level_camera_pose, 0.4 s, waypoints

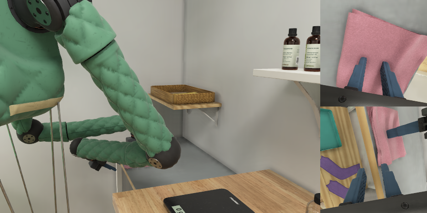R -213 537 1307, 70 58 42, 56 -81 19, 28. L -116 545 1405, 0 100 0, -93 0 -36, 26. Base. Camera 1360, 0 18 98, 100 0 0
R447634577570558542556419519028 L471636601500600500407500464026 B500500500

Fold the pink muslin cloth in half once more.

L468637600500600499407500463026
